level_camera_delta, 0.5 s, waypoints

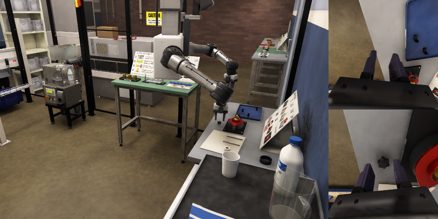R 392 695 1514, 0 100 0, 98 0 -21, 42. L 529 567 1842, 0 100 -1, 69 -1 -72, 30. Camera 746, 0 39 92, 100 -1 0

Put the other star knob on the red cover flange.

R500528498500501500500 L500500500
